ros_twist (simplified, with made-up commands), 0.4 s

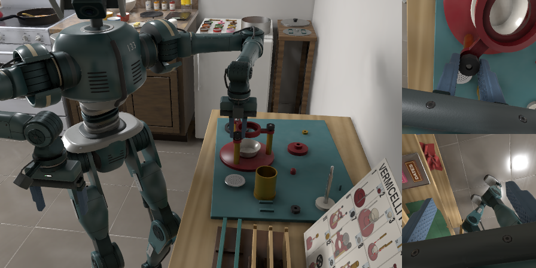R 404 -312 1013, 0 -1 -100, -72 -69 1, 96. L 388 266 990, 1 0 -100, 71 71 1, 26. Base. Camera 1151 -480 1608, -68 53 -50, 62 78 -1

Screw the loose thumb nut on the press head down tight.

right_twist: {linear: {x: 0.000, y: 0.000, z: 0.000}, angular: {x: 0.00, y: 0.00, z: 0.00}}
right_gripper: {position: 0.096}
left_twist: {linear: {x: 0.000, y: 0.000, z: 0.000}, angular: {x: 0.00, y: 0.00, z: -2.01}}
left_gripper: {position: 0.016}
cmd_vel: {linear: {x: 0.000, y: 0.000}, angular: {z: 0.000}}
